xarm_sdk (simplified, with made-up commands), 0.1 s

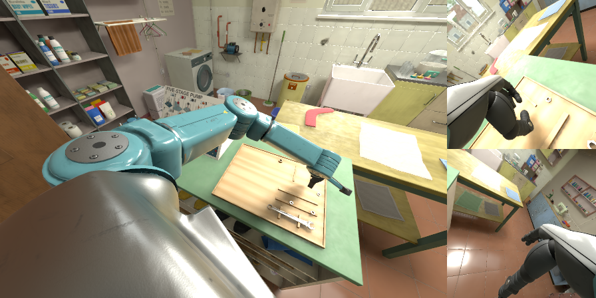R 371 -450 1142, 0 0 -100, 97 -24 0, 96, tips 15 -12 123, 21 106 124, 4 106 125. L 583 115 935, -1 0 -100, -98 -18 1, 11, tips 18 -29 106, 18 -65 108, 6 -43 74. Base. Head 53 45. Camera 90 65 1458, 43 57 -70, 80 -60 0
right.set_servo_cartesian([371.0, -450.1, 1142.5, -179.8, 0.2, 75.8])
right.set_gripper_position(850)
right.move_thumb(15.0, -12.0, 123.1)
right.move_index(21.2, 105.6, 124.3)
right.move_middle(4.0, 106.3, 125.3)
left.set_servo_cartesian([582.9, 115.4, 935.1, 179.5, 0.3, -79.8])
left.set_gripper_position(95)
left.move_thumb(17.5, -28.7, 106.5)
left.move_index(17.7, -65.4, 107.9)
left.move_middle(6.4, -43.3, 74.0)
base.move(0.0, 0.0, 0.0)
head.move(52.8, 44.6)

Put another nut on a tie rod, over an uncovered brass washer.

right.set_servo_cartesian([370.9, -450.2, 1142.2, -179.8, 0.2, 75.8])
left.set_servo_cartesian([603.8, 81.1, 918.8, 179.9, -0.1, -84.2])
left.set_gripper_position(97)
left.move_thumb(17.6, -29.0, 106.9)
left.move_index(17.7, -64.8, 107.8)
left.move_middle(6.4, -43.7, 73.4)
base.move(0.1, -0.1, 0.0)
